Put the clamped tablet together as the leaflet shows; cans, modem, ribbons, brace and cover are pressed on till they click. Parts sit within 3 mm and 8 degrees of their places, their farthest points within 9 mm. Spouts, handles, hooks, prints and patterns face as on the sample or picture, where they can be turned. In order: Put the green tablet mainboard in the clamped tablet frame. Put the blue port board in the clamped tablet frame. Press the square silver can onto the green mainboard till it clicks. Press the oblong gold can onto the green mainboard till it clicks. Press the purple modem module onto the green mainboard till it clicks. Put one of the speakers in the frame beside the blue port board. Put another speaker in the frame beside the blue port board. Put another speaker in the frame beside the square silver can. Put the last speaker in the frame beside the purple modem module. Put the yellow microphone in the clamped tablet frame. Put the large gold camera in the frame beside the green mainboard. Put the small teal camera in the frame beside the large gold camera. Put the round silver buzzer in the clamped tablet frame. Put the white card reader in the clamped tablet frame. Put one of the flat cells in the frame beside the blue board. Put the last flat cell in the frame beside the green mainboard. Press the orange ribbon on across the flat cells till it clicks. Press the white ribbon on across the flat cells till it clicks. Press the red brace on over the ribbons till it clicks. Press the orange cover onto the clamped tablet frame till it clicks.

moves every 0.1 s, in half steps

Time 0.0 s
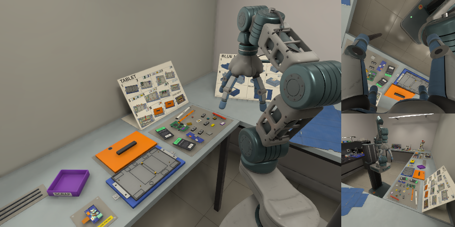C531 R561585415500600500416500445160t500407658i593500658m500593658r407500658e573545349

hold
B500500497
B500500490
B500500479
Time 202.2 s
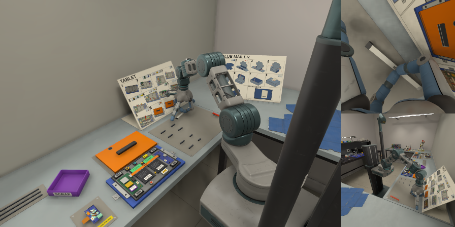C531 R514661520500600500556500583160t500373635i508500642m500629634r492500643e540567459

R500496500
R500492500m500501499
R500488500m500501499
R500488500
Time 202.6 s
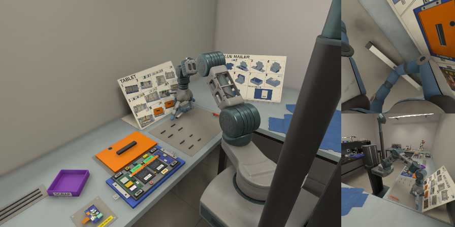C531 R514660520500600500556500583160t500373635i508500642m500629633r492500643e540567459

R500490500m500501499
R500494500
Rm500501499
Rm500501499
hold
Rm500501499
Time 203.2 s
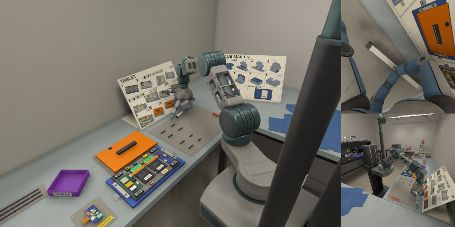C531 R514658520500600500556500583160t500373635i508500642m500630632r492500643e540566458

hold
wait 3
R499490496500488500500
R498480489500474500500
R490474472500456500500
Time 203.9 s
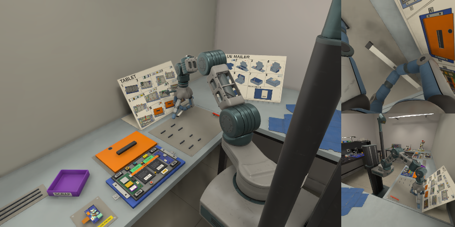C531 R513655518500600500545500589160t500373635i508500642m500631631r492500643e540565457

R484476453500440500500
R477480429500432500500
R472488410500432498500
R467494395498432498500
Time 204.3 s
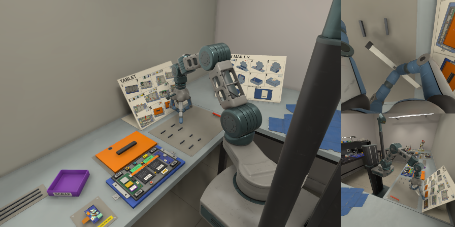C531 R509652505500600501504499600160t500373635i508500642m500631631r492500643e541556448

R463498384498432500500
R461500380498432500500
R461500380498432500500
R461500382498430500500e505476446
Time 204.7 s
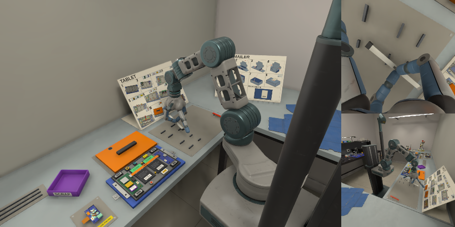C531 R501652481500600501455499589160t500373635i508500642m500631631r492500643e541548434

R461500382498430500500e507480448
R463498382498432500500
R461500380498432500500
R459500380498432500500
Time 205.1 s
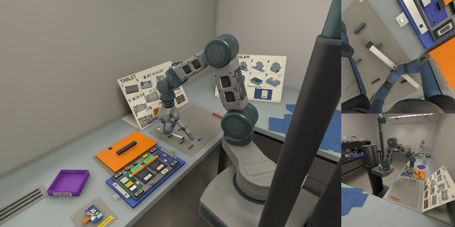C531 R492652452500600501413500550160t500373635i508500642m500631631r492500643e541544423

R461500380498432500500
R461500382498432500500
R461500382500432500500
R461500382500432500500
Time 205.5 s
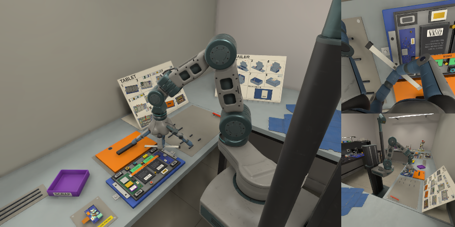C531 R483652427500600501400500502160t500373635i508500642m500631631r492500643e539542414

R463498382498432500500
R467500393498430500500
R471502406500430500500
R476506425500432500500
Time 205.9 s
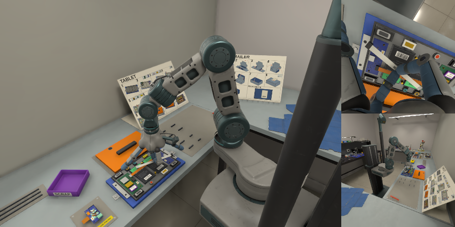C531 R476652405500600501412500452160t500373635i508500642m500631631r492500643e534542407

R481508442498436500500
R489512468498450500500
R494514489500466500500
R498510500500484500500
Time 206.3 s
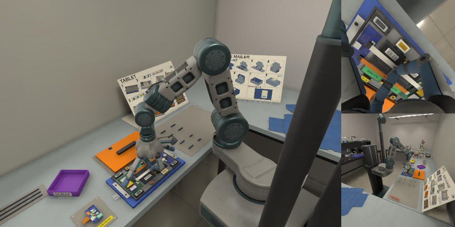C531 R474655399500600500433501426160t500373635i508500642m500631631r492500643e529543404

hold
hold
hold
hold
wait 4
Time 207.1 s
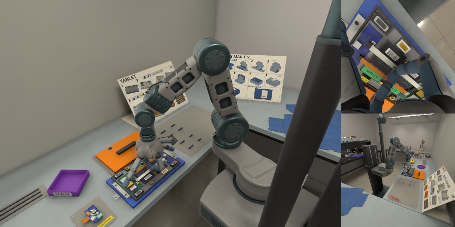C531 R474655400500600500433500426160t500373635i508500642m500631631r492500643e529543404

R500504500
R500508500
R500508500
R500506500
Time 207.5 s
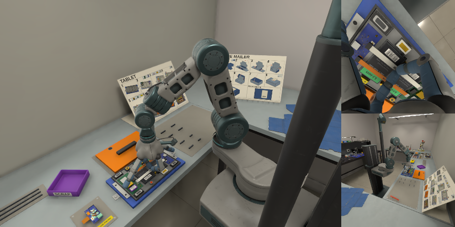C531 R474656400500600500433500426160t500373635i508500642m500631631r492500643e528543404

R500506500r503500498
R500508500r502500499
R500512500i497500498
R502514500i498500499
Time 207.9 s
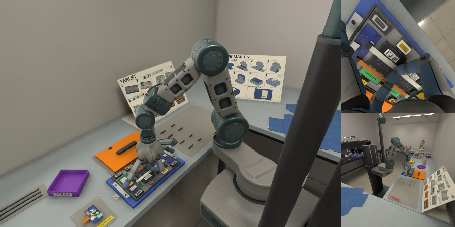C531 R474657399500600500433500426160t500373635i508500642m500631631r492500642e528544404

hold
Rr501500500
hold
Ri499500500
Rr500500501
R502502500i500500501
R502496500
R502494500
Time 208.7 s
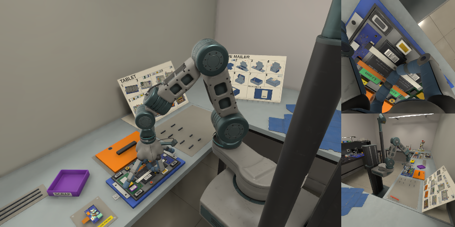C531 R474657399500600500433500426160t500373635i509500642m500631631r491500642e528544404

R500496500i498500499r501500499
Ri498500499
hold
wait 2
Ri499500500r499500500
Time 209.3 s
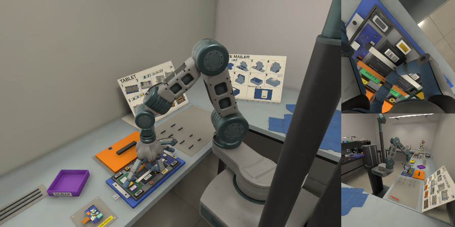C531 R474657399500600500433500426160t500373635i508500642m500631631r491500642e528544404

Ri502500502
Rr499500500
Ri502500502r498500502
Ri502500502
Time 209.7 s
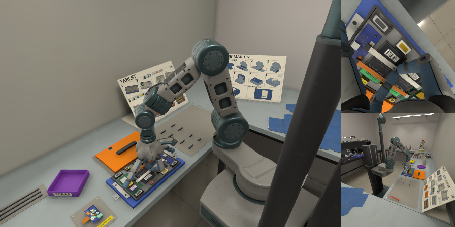C531 R474656399500600500433500426160t500373635i510500644m500631631r490500643e528544404

Ri503500502r498500502
Rr497500502
hold
Ri503500502r497500502
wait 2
R500492500
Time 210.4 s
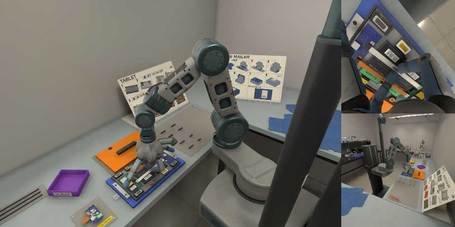C531 R474656399500600500433500426160t500373635i512500645m500631631r486500645e528543404

R500484500
R500486500i503500502r497500501
Rr497500501
Ri503500501r497500501
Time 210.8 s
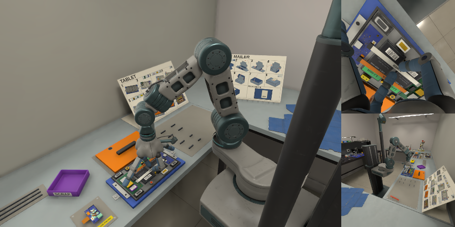C531 R474654399500600500433500426160t500373635i515500648m500631631r483500647e530543404

Ri503500501r497500501
Ri503500501r497500501
R500498500i505500502r495500502
R500494500i505500502r495500502
R500490500i505500502r495500502
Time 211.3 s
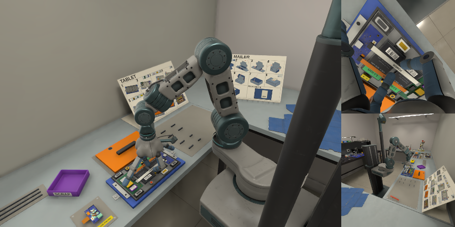C531 R474653399500600500433500426160t500373635i521500650m500631631r477500649e530543404

R500484500i505500502r495500502
R500480500i505500502r495500502
R500482500i505500502r495500502
R500486500i505500502r495500502
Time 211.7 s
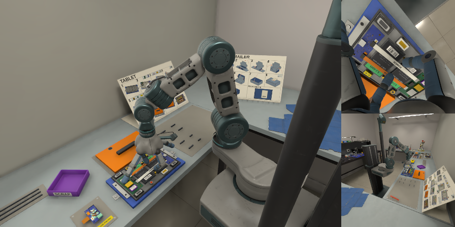C531 R474650399500600500433500426160t500373635i526500651m500631631r473500651e532542404

Ri505500502r495500502
Ri505500502r495500502
Ri505500502r495500502
Ri505500502r495500502
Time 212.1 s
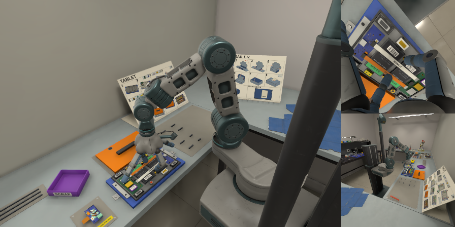C531 R474649399500600500433500426160t500373635i532500654m500631631r466500654e533542404

R502500502500502500500t500529519i548500506m500462525r455500506
R506500511500506500500t500545522i591500484m500451526r410500484
R512500522500514500500i581500480
R520500540500522500500t500522505m500476506
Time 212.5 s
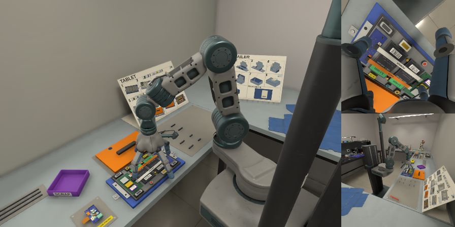C531 R476649403500600500428500431151t500416657i615500646m500586656r384500645e534542405

R530500554500530500500t500515501m500484502
R539500569500534500500t500513500m500486501
R549500581500534500500t500512500m500487500
R561500583500534500500t500512500m500488500
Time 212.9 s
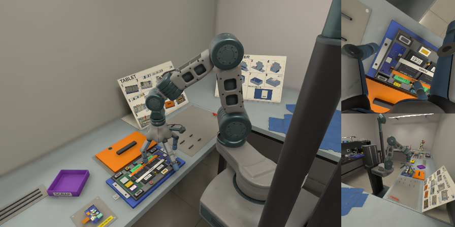C531 R485649418500600500413500450118t500433657i624500638m500570657r376500638e541541409

R569500583500534500500t500512500m500488500
R572500581500534500500t500512500m500488500
R572500581500534498500t500512500m500488500
R572500581500532498500t500505500m500488500
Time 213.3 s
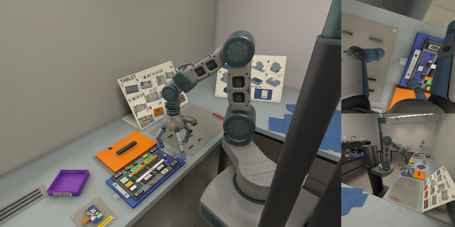C531 R500649435500600499404500474088t500448657i624500638m500555658r376500638e552541413

R572500581502532500500t500505500m500495500
R572500581502534500500m500495500
R572500581500534498500t500507499m500490499r501500501
R571500583500534498500t500501500m500499500r501500500
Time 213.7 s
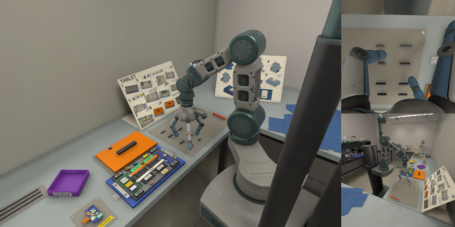C531 R515649452500600499400500498074t500453657i624500638m500546657r376500638e560541416

R571500583502534500500m500499500r500500499
R572500581502534500500m500502500r499500499
R570500581500534500500
R572502581500534498500
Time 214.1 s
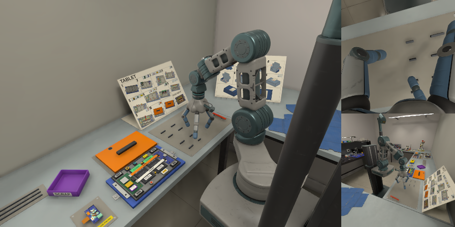C531 R531649469500600499403500523077t500452657i624500638m500548657r375500637e564541421

R572502581500534498500
R572500581502534500500
R572500581502534500500
R572500581502534500500
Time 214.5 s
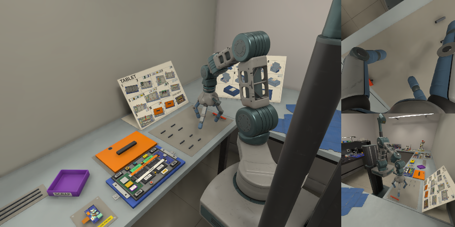C531 R546649487500600499411500546077t500452657i624500638m500548657r376500638e568544430

R570500579502532498500
R571500571500532498500
R567502558500534500500e528518537
R557504546502534500500e528516529
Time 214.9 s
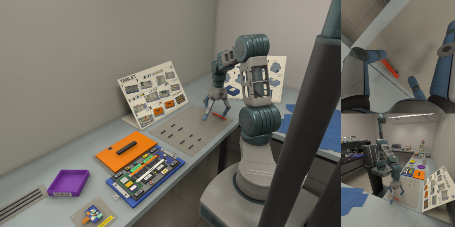C531 R561650501500600499425500566077t500452657i624500638m500548657r376500638e572547439

R543506534502532500500
R523510520502524498500
R511512508500514498500
hold
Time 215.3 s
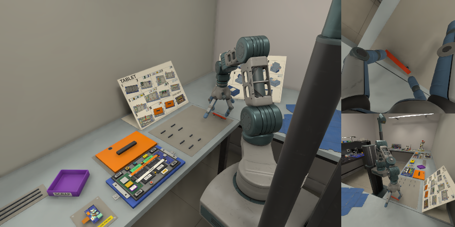C531 R566652504500600499436501577077t500452657i624500638m500548657r376500638e575550443

hold
R498500500502500500500
hold
hold
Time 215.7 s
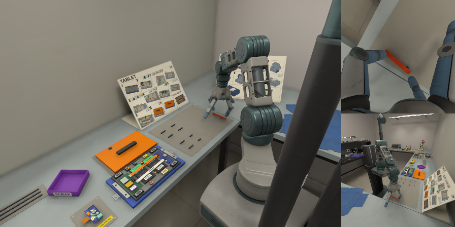C531 R565652504500600500436500577077t500452657i624500638m500548657r376500638e575550443

R495494495t500508500m500492500
R486488486t500512500m500488500
R472488473500498500500t500512500m500488500
R458490461500496500500t500512500m500488500
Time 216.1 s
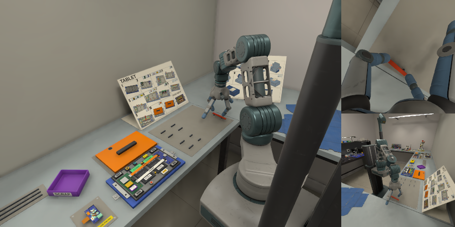C531 R561650500500600500436500577053t500464658i624500638m500537657r376500638e574548440

R443494444500496500500t500512500m500488500
R430496432498496500500t500512500m500488500
R421498424498496500500t500505498m500493498r501500501
R420500424t500518491i498500502m500473486r505500505
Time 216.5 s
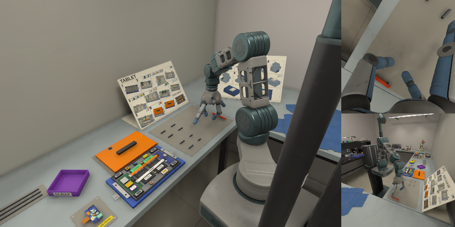C531 R546649486501600500434500575027t500477656i624500638m500524656r376500638e568544431

R420500422500496502500t500506498i499500500m500491497r501500501
R420500420t500517491i498500502m500475485r503500503
R420498422498496500500t500492505i501500499m500511507r498500498
R418500421498496500500t500503499i499500500m500494498r500500499
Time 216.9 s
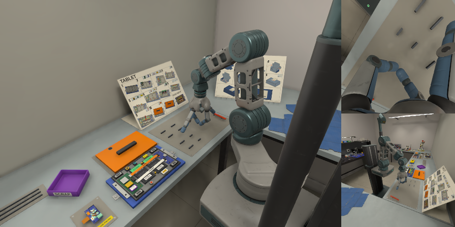C531 R529649469500600500432500573005t500485654i623500639m500510651r378500640e563541422

R418500421t500490506i502500498m500515509r498500498
R420500422500496500500
R418500421
R418500419498496502500m500505502
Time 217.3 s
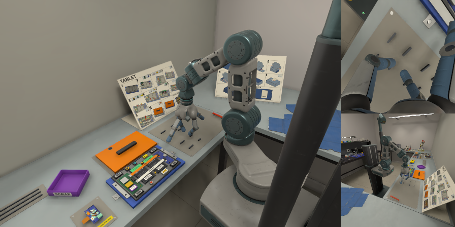C531 R514649455501600501430500572021t500479657i624500638m500520657r376500638e556540415

R418498421498496502500e470500487
R420500422498496500500
R420500422500496500500
R420500422500496502500
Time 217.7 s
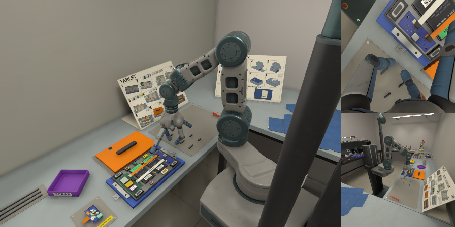C531 R495649436501600501428500570023t500479657i625500638m500521658r376500638e548540412

R423500426500496502500
R430504434
R444512446498498500500
R460516461
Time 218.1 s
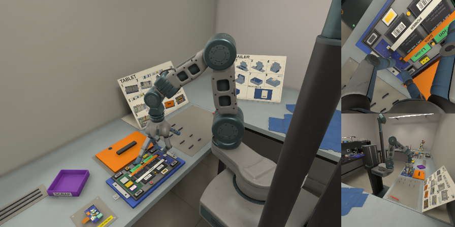C531 R481651423501600500427500568023t500479657i625500638m500521658r376500638e537541409

R481518481500498502500
R493516495
R500510500
hold
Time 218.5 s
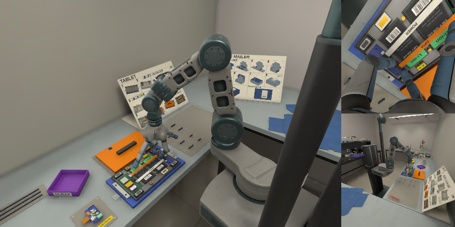C531 R479653421500600500427500568023t500479657i625500638m500521658r376500638e533542408

hold
hold
R502500500
R504502499
R505502497
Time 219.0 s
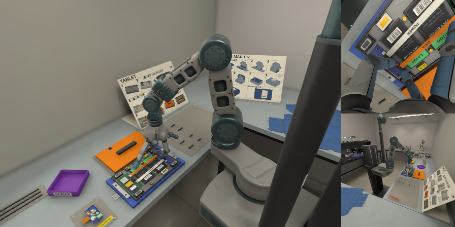C531 R480654421500600500427500568023t500479657i625500638m500521658r376500638e534542408

R503500494
R503498494
R505500495
hold
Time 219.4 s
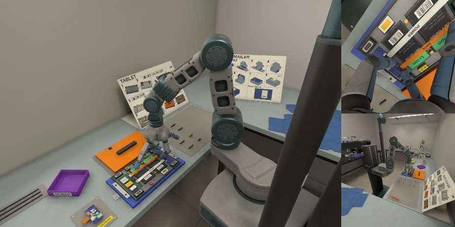C531 R481654420500600500427500568023t500479657i625500638m500521658r376500638e534541408

hold
Rt500499500
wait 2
R502500498
hold
R502500498
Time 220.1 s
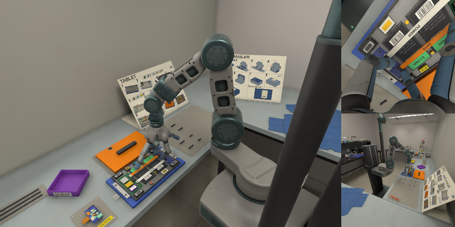C531 R481654420500600500427500568024t500479657i625500638m500521658r376500638e535541408

hold
R500496500
R500490502
R498482502
R500476502
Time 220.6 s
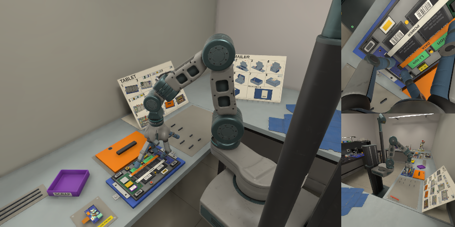C531 R481652420500600500427500568024t500478657i625500638m500521658r376500638e536541408

R500484500
R500494500
hold
hold
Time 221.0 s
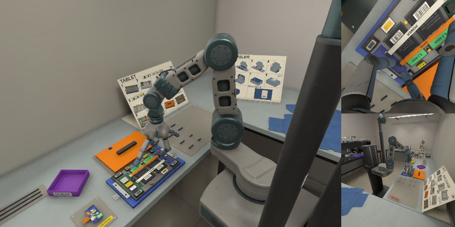C531 R481650420500600500427500568024t500478657i625500638m500521658r376500638e537541407

R507500507t500494500m500506500
R515500517t500482500m500518500
R530498529500502500500t500475500m500526500
R542498541500504500500
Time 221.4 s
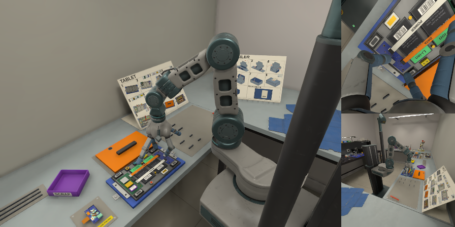C531 R484649423500600500427500568056t500461658i625500638m500537658r376500638e540541408

R557500556
R568500568500504500500
R575500575
R576500578500502498500
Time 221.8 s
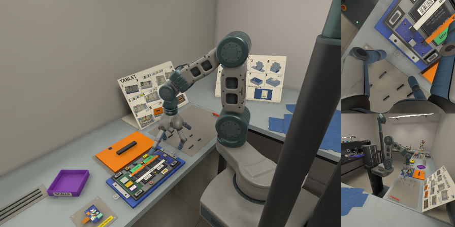C531 R498649437499600500429500570077t500452657i625500638m500548658r376500638e549540411

R578500578500504498500
R578500578
R578500578500504500500
R578500578
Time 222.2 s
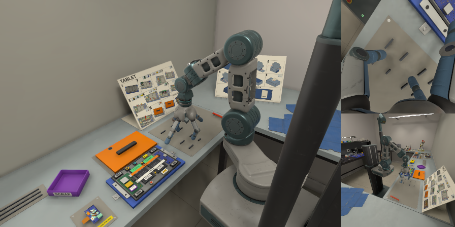C531 R514649453500600500430500572078t500452657i625500638m500549658r376500638e557540415

R578500578500504498500
R578500578
R578500578502504500500
R578500580502504500500
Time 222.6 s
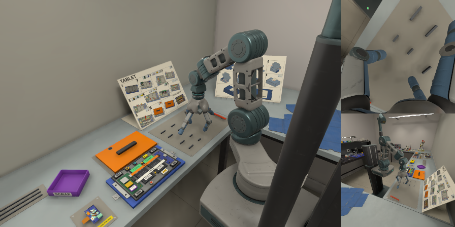C531 R531650470500600499432500573078t500452657i625500638m500549658r376500638e563541422

R578500580
R576500578500504498500
R578500578
R576500578502504500500e533518546
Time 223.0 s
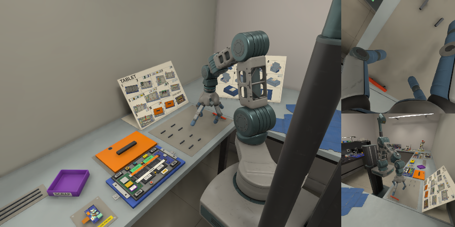C531 R547649486500600499433501575078t500452657i625500638m500549658r376500638e567544431

R573500573502504500500
R568502566
R556504556502504498500
R541506543
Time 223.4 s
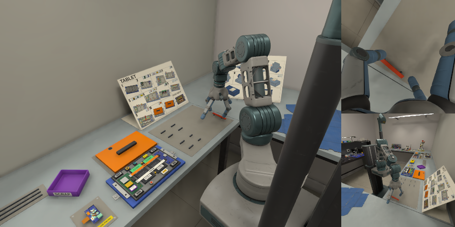C531 R562650501500600499435500576078t500452657i625500638m500549658r376500638e573548440

R526508527
R512510512502502500500
R503508505
hold
